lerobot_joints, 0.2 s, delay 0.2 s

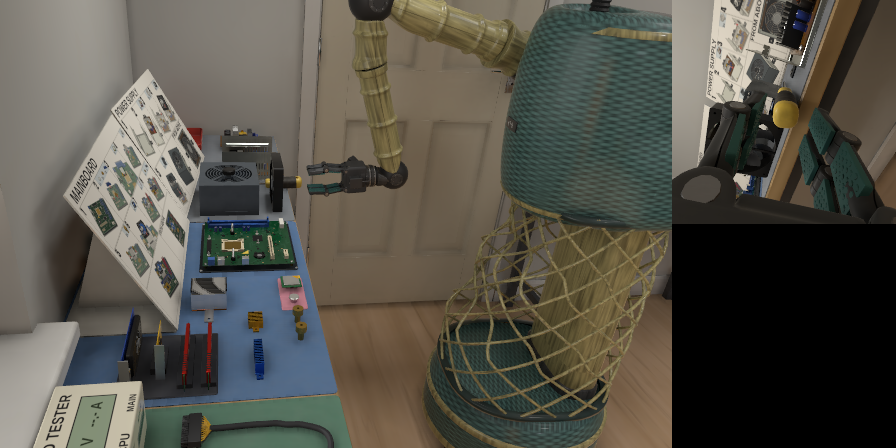R joints 110 -9 3 128 5 104 91, 680 -141 23, 99 8 -8, -8 -1 -100, 46. Torso joints 578. Base. Camera 808 1332 638, -12 -88 -45, -99 10 7
{"j1.pos": 110.3, "j2.pos": -8.9, "j3.pos": 3.2, "j4.pos": 128.2, "j5.pos": 5.3, "j6.pos": 103.8, "j7.pos": 91.4, "grip.pos": 41, "t1.pos": 577.8, "forward.pos": 0.0, "left.pos": 0.0, "turn_left.pos": 0.0}

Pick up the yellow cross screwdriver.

{"j1.pos": 110.5, "j2.pos": -9.0, "j3.pos": 4.2, "j4.pos": 123.4, "j5.pos": 7.0, "j6.pos": 98.9, "j7.pos": 90.6, "grip.pos": 41, "t1.pos": 578.6, "forward.pos": 0.1, "left.pos": 0.0, "turn_left.pos": 0.0}
